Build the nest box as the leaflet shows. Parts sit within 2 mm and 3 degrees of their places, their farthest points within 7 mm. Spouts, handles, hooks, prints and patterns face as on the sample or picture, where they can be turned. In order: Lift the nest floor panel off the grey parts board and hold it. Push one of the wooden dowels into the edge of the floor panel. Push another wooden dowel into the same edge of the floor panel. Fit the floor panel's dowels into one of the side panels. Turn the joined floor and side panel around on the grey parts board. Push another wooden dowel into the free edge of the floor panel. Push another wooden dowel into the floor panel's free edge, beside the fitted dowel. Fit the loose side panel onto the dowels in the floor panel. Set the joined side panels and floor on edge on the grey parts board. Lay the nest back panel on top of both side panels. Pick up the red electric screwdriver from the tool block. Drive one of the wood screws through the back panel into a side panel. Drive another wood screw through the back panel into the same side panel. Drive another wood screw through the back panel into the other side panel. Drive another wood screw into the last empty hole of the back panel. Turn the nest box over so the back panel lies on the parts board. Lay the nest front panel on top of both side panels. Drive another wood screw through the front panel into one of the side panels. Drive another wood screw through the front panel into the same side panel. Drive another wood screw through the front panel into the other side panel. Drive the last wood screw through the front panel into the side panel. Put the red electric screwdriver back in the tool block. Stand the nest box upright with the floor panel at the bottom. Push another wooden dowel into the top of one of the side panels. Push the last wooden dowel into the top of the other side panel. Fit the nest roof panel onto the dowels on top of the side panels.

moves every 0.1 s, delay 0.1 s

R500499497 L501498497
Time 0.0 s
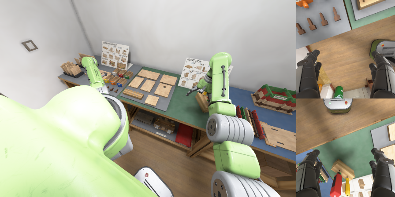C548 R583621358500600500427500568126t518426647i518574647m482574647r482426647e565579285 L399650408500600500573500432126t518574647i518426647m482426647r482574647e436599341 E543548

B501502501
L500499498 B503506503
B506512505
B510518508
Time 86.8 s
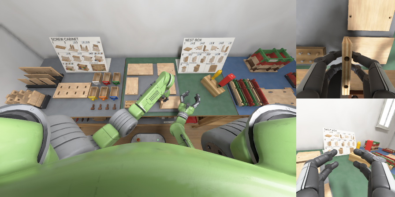C565 R573649326549500587586483451040t518472646i518528646m482528647r482472647e564619204 L524675331501600501600499501009t519513646i518488646m482488646r482513646e473613273 E500565

Lt500501499i500499499m500499499r500501499
Lt500501499i500499499m500499499r500501499
Lt500504500i500496500m500496500r500504500
Lt500509500i500489500m500490500r500509500
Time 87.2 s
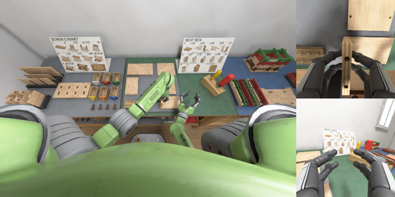C565 R573649326549500587586483451040t518472646i518528646m482528647r482472647e564619204 L524675331501600501600499501014t519516645i518486646m482486645r482516646e473613272 E500565

Lt500508501m500490501
Lt500505501i500493500m500493501r500505500
hold
hold
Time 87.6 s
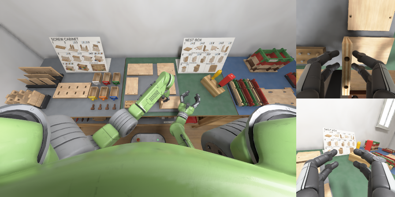C565 R573649326549500587586483451040t518472646i518528646m482528647r482472647e564619204 L524675331501600501600499501032t519524646i518476646m482476646r482524646e473613272 E500565

L500499499
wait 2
L499499499
L499498499
L499497500
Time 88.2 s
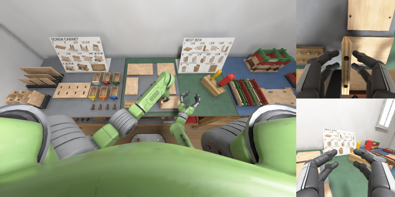C565 R573649326549500587586483451040t518472646i518528646m482528647r482472647e564619204 L524675330501600501600499501032t519524646i518476646m482476646r482524646e473613272 E500565

L499495500
L499490499
L499485499
L499478499
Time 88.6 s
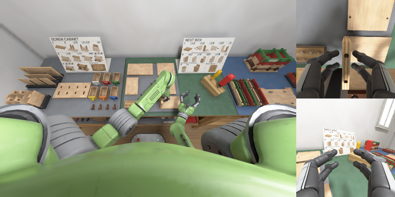C565 R573649326549500587586483451040t518472646i518528646m482528647r482472647e564619204 L524672331501600501600499501032t519524646i518476646m482476646r482524646e473612272 E500565

L499473499
L498469499500499500500
L496469498500497501500e500490501
L491473495499493501500e497495498
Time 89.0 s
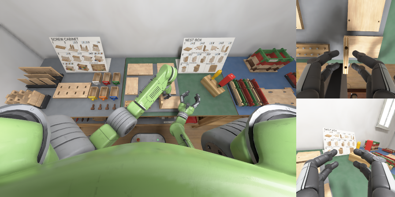C565 R573649326549500587586483451040t518472646i518528646m482528647r482472647e564619204 L524660330501600501600499503032t519524646i518476646m482476646r482524646e472607272 E500565

L487478492499490500500e494500495
Re500500499 L482486489499486500500e490506491
L479494487500483501500e488509489
Re500500500 L478504487500483501500e486511487
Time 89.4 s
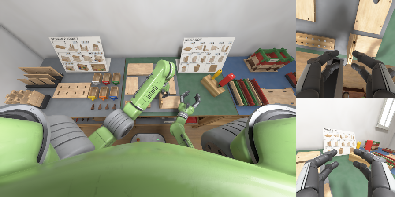C565 R573648326549500587586483451040t518472646i518528646m482528647r482472647e564619204 L518651327501600501598499520032t519524646i518476646m482476646r482524646e470607270 E500565

L478513487499483501500
L479522488499483500500
L481531489499484500500
L483539490499487501500
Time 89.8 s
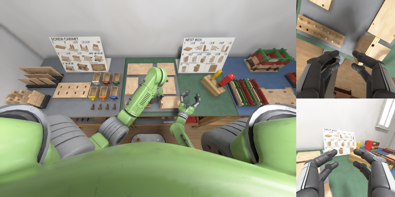C565 R573648326549500587586483451040t518472646i518528646m482528647r482472647e565619204 L509658321501600500590499545032t519524646i518476646m482476646r482524646e463613264 E500565

L486542492500489501500
L491537494500492500500
L494529496500495500500
L497519498
